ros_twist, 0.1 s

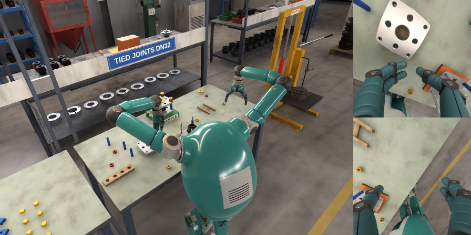R 367 -412 222, 0 0 -100, -66 -75 0, 121, tips 0 -70 145, 12 68 146, -12 68 147. L 405 162 145, -1 -3 -100, 65 -76 2, 18, tips 0 16 143, 12 -19 145, -12 -18 145. Base. Camera -786 547 1111, 76 -32 -57, -42 -90 -5

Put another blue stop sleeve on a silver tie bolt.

right_twist: {linear: {x: 0.000, y: 0.000, z: 0.000}, angular: {x: 0.00, y: 0.00, z: 0.00}}
right_gripper: {position: 0.120}
right_thumb: {thumb_x: 0.000, thumb_y: 0.000, thumb_z: 0.000}
right_index: {index_x: 0.000, index_y: 0.000, index_z: 0.000}
right_middle: {middle_x: 0.000, middle_y: 0.000, middle_z: 0.000}
left_twist: {linear: {x: 0.002, y: 0.271, z: -0.050}, angular: {x: 0.02, y: -0.04, z: 0.53}}
left_gripper: {position: 0.027}
left_thumb: {thumb_x: 0.000, thumb_y: 0.037, thumb_z: 0.014}
left_index: {index_x: 0.000, index_y: -0.017, index_z: 0.011}
left_middle: {middle_x: 0.000, middle_y: -0.024, middle_z: 0.012}
cmd_vel: {linear: {x: 0.000, y: 0.000}, angular: {z: 0.00}}
